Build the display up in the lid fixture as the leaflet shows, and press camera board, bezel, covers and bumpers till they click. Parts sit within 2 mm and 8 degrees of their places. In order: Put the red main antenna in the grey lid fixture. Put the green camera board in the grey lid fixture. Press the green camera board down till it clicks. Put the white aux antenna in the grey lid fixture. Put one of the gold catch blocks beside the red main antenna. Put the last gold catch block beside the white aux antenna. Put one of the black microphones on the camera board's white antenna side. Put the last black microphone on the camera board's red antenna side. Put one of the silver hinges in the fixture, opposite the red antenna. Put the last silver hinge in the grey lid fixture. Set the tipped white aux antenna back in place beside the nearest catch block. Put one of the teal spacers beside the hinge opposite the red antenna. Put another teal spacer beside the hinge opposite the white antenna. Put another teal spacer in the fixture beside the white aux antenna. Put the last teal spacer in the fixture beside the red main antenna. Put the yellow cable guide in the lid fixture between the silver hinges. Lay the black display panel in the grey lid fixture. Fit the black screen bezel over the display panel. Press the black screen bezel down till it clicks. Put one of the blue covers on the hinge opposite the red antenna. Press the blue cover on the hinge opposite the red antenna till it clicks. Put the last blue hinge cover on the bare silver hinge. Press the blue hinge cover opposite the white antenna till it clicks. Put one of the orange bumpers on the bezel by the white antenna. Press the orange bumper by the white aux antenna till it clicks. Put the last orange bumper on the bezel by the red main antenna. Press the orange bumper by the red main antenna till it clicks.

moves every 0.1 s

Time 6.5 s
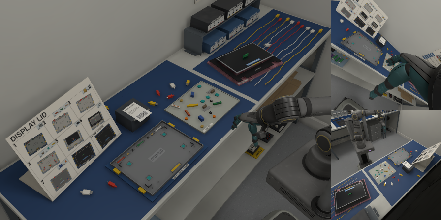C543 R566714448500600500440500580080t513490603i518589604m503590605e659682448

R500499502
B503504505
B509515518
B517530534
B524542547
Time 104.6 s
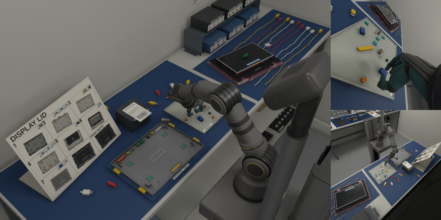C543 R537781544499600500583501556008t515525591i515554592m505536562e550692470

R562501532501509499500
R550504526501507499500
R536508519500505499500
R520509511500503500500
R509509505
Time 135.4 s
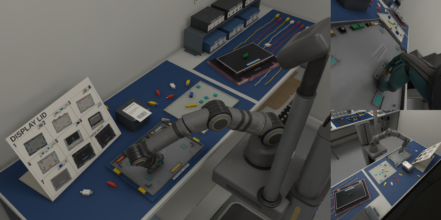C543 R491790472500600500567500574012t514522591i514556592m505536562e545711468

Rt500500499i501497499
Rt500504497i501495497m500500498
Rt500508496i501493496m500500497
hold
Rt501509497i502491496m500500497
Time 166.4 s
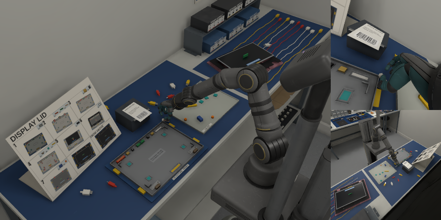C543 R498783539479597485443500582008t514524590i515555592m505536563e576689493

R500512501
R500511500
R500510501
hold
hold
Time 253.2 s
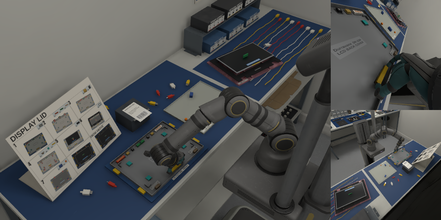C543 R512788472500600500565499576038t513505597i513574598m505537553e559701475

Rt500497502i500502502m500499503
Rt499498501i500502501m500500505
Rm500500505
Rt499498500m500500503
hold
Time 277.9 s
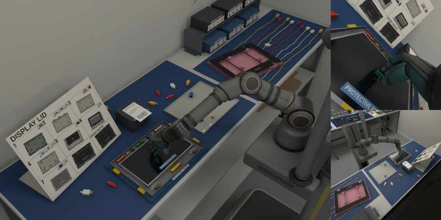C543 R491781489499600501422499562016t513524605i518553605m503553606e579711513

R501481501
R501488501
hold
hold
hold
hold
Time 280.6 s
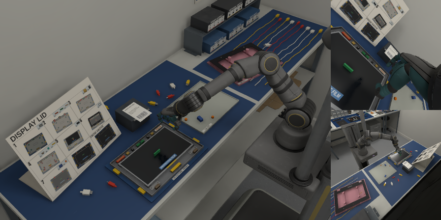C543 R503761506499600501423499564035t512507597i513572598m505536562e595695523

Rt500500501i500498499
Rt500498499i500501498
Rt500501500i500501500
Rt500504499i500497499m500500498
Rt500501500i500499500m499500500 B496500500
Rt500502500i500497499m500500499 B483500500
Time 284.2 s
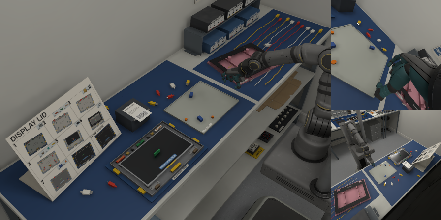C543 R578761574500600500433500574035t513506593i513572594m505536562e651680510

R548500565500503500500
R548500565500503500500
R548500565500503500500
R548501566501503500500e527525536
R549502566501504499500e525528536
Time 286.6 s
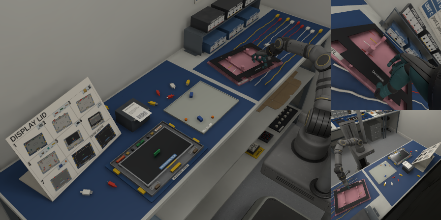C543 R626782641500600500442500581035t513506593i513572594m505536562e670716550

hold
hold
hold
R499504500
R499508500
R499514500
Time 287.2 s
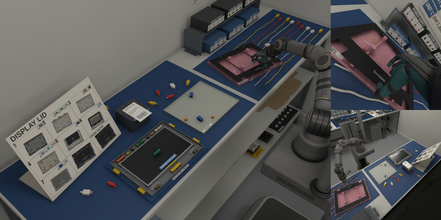C543 R626784641500600500442500581035t513506593i513572594m505536562e670717550

R500516500
R500516500
R500514500
R500509500
hold
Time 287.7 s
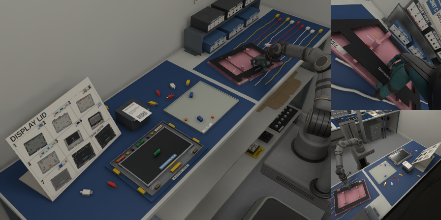C543 R626789641500600500442500581035t513506593i513572594m505536562e670719551

hold
Rt500503498i500497497
R499500500t500506497i500495497
Rt500506498
Ri500496500
Rt500501500i500497499
Rt500505500i501493498m500500498
Rt501509499i502489497m500500497
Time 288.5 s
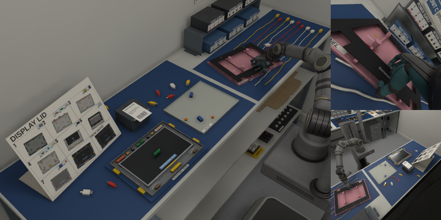C543 R626790641500600500442500581028t513511591i513567591m505536562e670719551

Rt501511499
Rt501513497i502488497m500500497
Rt501511498i501491499m500500497
Rt500507498i500494499
Rt500503500i500495500m500500498
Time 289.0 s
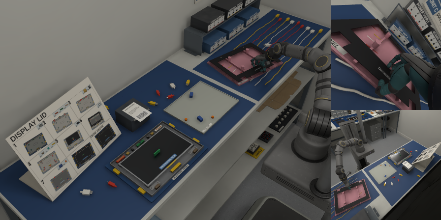C543 R626789641500600500442500581026t513513591i513566591m505536557e670719551

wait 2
R500499500i501495499m500500501
R500496500
R500490500
R500485500
R500481500e502495498
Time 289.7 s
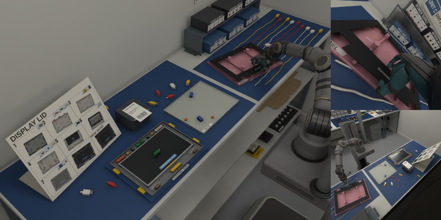C543 R626787641500600500442500581026t513512591i514566592m505536557e670718550

R500480500
R500482500t501504499i500496499
R499484500t500503499i500497500m500500501
R497484496t500503499
R495485495i500498500
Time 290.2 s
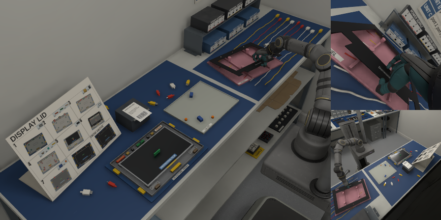C543 R626780641500600500442500581019t513517590i514560591m505536558e670716549

R496490495t500503500i500498500
Rt501504500i501496500
Rt501504499i501496499m500500499
Rt501501501i500498501m500500504
Rt501503501i500496501
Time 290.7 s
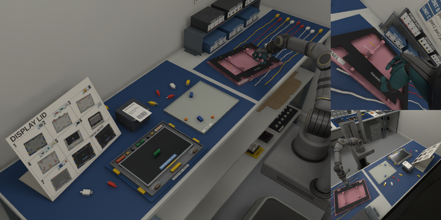C543 R625777639500600500442500581012t514521590i515556590m505536559e670714548

hold
Rt500504500i500495500
Ri500495500
Rt500503500i501495500
Rt500503500i500495500
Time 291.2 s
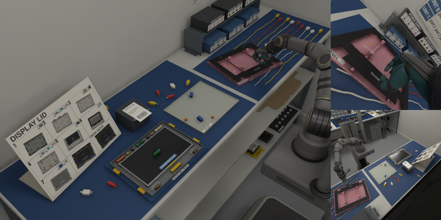C543 R625777639500600500442500581005t514525591i515550592m505536562e670714548

Rt500503500i500495500
Rt500503500i500495500
Rt500503500i501495500
Rt500504500
R500498500t500499500i499507500
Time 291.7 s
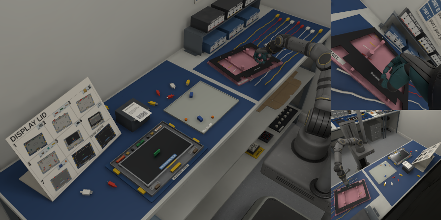C543 R625777639500600500442500581000t515529591i516543592m505536562e670714548

R500495500t500492500i498514500
R500491501t500499500i499505500
R499492502t500496500i499505500
R499497504500501500500t499493500i499507499
R499508504t499487501i499514499
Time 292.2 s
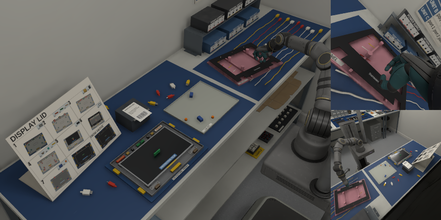C543 R625775640500600500442500581008t514524591i515554592m505536562e670713548

R500517503t498484502i498517502
R500521502500501500500t499486502i499513503
R500518501
R500511500t500496501
R500505500
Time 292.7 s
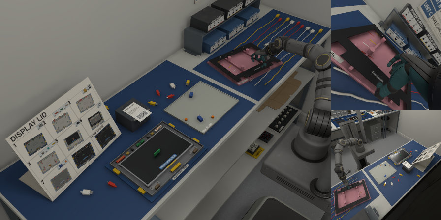C543 R625782641500600500443500582034t513507593i513572594m505536562e669716550

hold
hold
hold
R499504500
R499509500
R499514500
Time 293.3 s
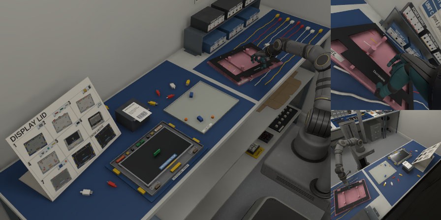C543 R625784641500600500443500582034t513507594i513572594m505536562e669717550

R500516500
R500516500
R500514500
R499509500
hold
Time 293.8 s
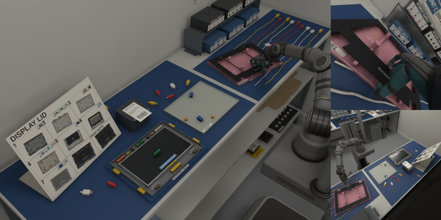C543 R625789641500600500443500582034t513507594i513572594m505536562e669719551

hold
Rt500501499i500498497
R500500500t500504497i500496497
Ri500496498
Rt500505498i500496499
Rt500499500i500499500
Rt500503500i501496499m500500499
Rt500508500i501491498m500500497
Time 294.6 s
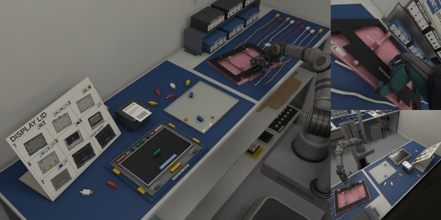C543 R625790641500600500443500582030t513509591i513568592m505536562e669719551

Rt501512499i502489497
Ri501490497m500500497
Rt501512497i502490497m500500497
Rt501509498i501492499
Rt500505499i500495500m500500497
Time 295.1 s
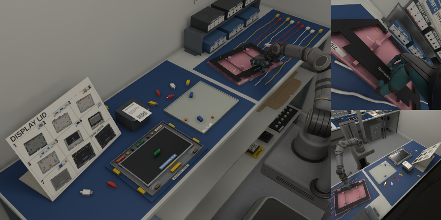C543 R625789641500600500443500582026t513512591i514566591m505537558e669719551

Rt500502500i500497500
hold
Rm500500501
hold
Rm500500502
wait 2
R500499500
R500496500
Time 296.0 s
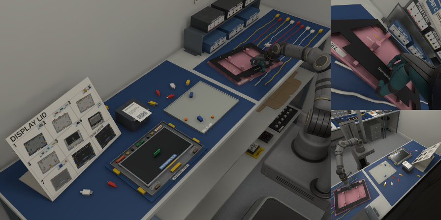C543 R625789641500600500443500582027t513512591i513566591m505537558e669719551

R500490500
R499485500
R499481500
R499480500t500505499i500495499
R500482500
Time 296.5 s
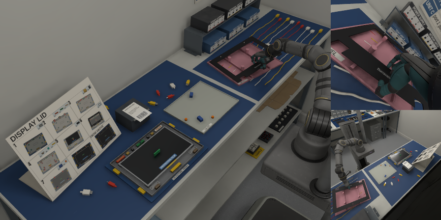C543 R625783641500600500443500582026t513512591i513566592m505537558e669717550

R499483500
R497483497
R494481492500499500500
R488477483
R482474474500498500500t500505499i501493498
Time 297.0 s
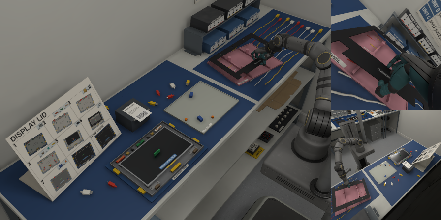C543 R623775638500600500442500582026t513513591i513566592m505537558e669712548

R474471464e500466477
R469471456500498500500t500506499i501492498m500500499
R466472452500498500500t500507499
R465474451500498500500t500508498i501491497m500501498
R465480451500498500500
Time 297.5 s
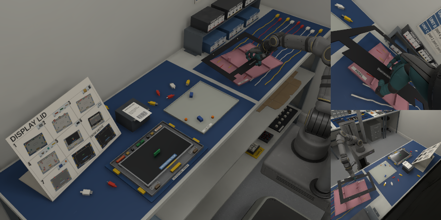C543 R610764619500600500440500580026t513513591i513566592m505537556e667697536

R465486451500498500500t501509498i502489496m500500498
R465492450500498500500
R466496451500498500500t501510498i502488496m500500498
R466499451500498500500
R465499451500498501500
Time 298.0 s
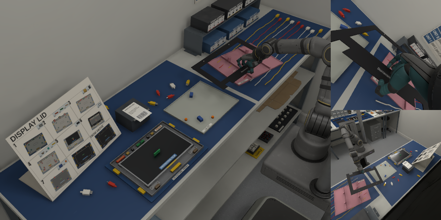C543 R596761599500600501438499579026t514513591i513566592m505537554e660686523

R465500451499498501500e483486473
R465500451499497501500e483488473
R466500451e482489473
R465499451500498500500e480490472
R465500451500498500500
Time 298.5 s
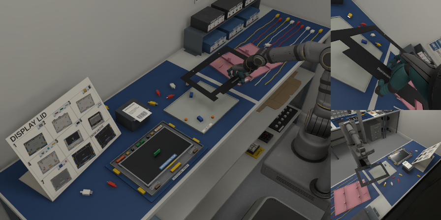C543 R583761580499600500436499577025t514513591i513566592m505537554e652680511

R465500451500498500500
R465500452500498500500
R465499452500498500500
R465500451500497500500
R466499451
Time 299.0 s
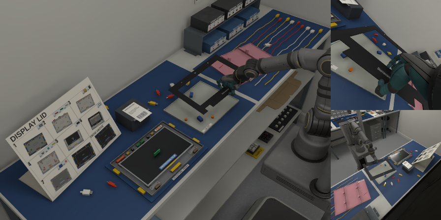C543 R568761557500600501433499575025t514513591i513566592m505537554e646678501

R466500451500498501500
R465500452500498501500
R465500452500498501500
R465499452500498501500
R465499452500498501500
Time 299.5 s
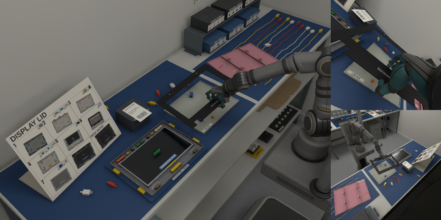C543 R554761537499600501431499573025t514513591i513566592m505537554e643679503

R465500451500498501500
R465500452500498500500e477511524
R466500452500498500500
R466499452500498501500
R466500451500498501500
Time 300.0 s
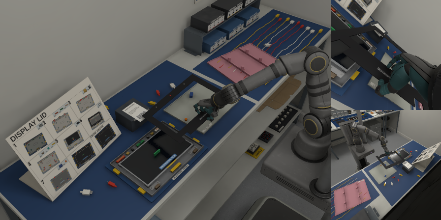C543 R539761516499600501429499571025t514513591i513566592m505537554e633683511

R465502451500497501500
R466505451
R466510452
R466515451500498501500e454527495
R466520451
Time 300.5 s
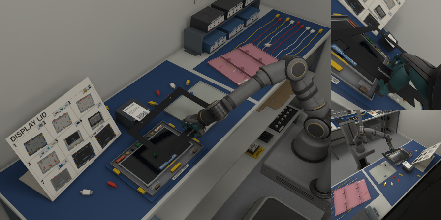C543 R525765495499600501427499569025t514513591i513566592m505537554e616691511

R466523452500497501500
R467525454
R470526456500497501500
R475526463
R481525472
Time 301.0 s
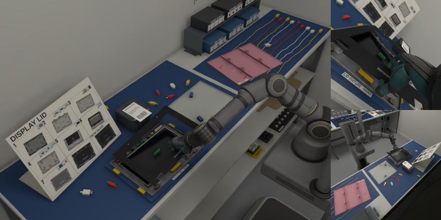C543 R512776477499600501425498566025t514513591i513565592m505537554e599705503

R488522483500499501500
R493519491t500512497i502488496m500501499
R497514497
R499509500500500500500t501507498i501494499
R500505500t500495502i499502503m500498509
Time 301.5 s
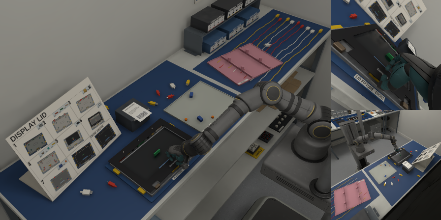C543 R510782473499600501425498566006t514526588i515552588m505538553e595711499

Rt500497502i499499503
Rt500498502i500499503m500499508
R501499501t500502501i500496501
Rt501504500i501496500
Rt501504500i501495500
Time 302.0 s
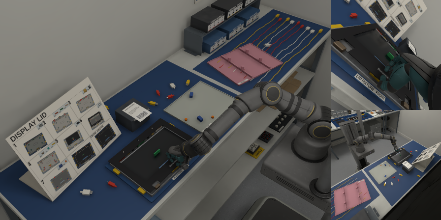C543 R510783473499600501425498566005t514525590i515550591m505536562e594711498

Rt500504500i500495500
Rt500503500i500495500
Rt500503500i500495500
Rt500503500
Ri500499500
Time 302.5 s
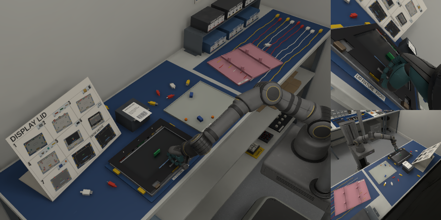C543 R510783473499600501425498566000t515529591i516543592m505536562e595711499

R500500502t500496500i499511500
R499499504t499489501i498517500
R498499506500499499500t499484501i498520500
R497499507t498483502i497519501
R497499508499499498500t499486502i499514502
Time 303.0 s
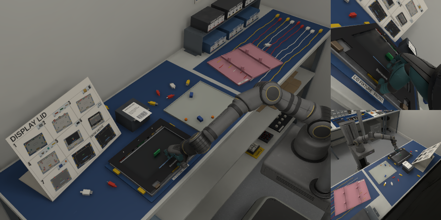C543 R509783475499600501424499565025t513513592i513566593m505537562e594711499

R498499508
hold
hold
R500499501
R500499501
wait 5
R501499501
hold
hold
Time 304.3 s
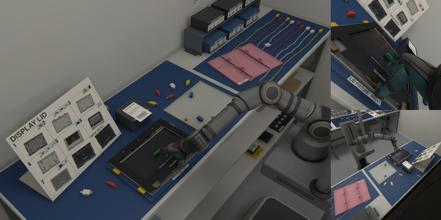C543 R509782476501600501424500565034t513507593i513572594m505537562e594712500

R501500501
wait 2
R500504501
R500510501
R500515501
R501515501
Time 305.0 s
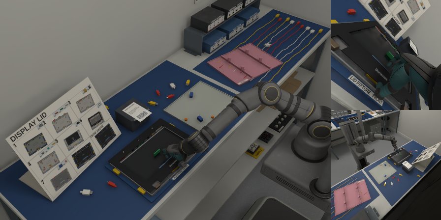C543 R509785476501600501424500565034t513507593i513572594m505537562e594713500

R501510501
R501505501
Ri499500501
Rt500502498i500497498
Rt500506497i500495498
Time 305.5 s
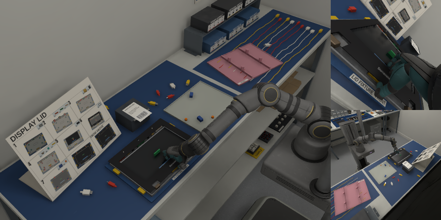C543 R509788476500600501424499565033t513508593i513571592m505537562e593713500

Ri500494498
Ri500495500
Rt500503499i500498500
Rt500505499i500496499m500500499
Rm500500498
Rm500500497
hold
Rm500500498
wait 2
R500499501
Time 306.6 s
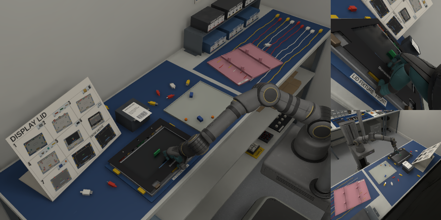C543 R509788476500600501424500565026t513513590i513568591m505537558e593714500

R500497501
R501495501
R501493501
R501493501501500501500
R500493501i501495500
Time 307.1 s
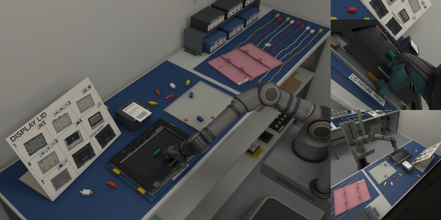C543 R509786476500600501424500565026t513513590i513568591m505537558e594713500

Rt501505499i501494499m500500499
Rm500500498
Rt501507499i501493498
Rt500507499i501492498
Rt500508499i501491498m500500499
hold
Rt500509498i501490497m500501498
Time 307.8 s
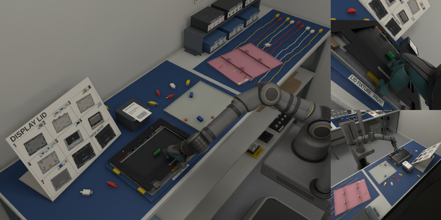C543 R509785476500600501424499565026t514513591i513568592m505537556e594712499

R501498501500500501500
R501498501501500502500t500511498i501489496m500501498
hold
R501498501501500502500
R501498501501500502500i502488496m500500499
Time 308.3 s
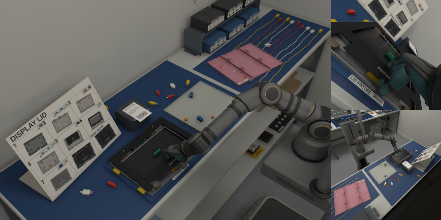C543 R509785476498600502424497565026t514514591i513568592m505538554e594712499

R501498501501500502500
hold
hold
hold
R500499501499500501500
R501499501499500502500
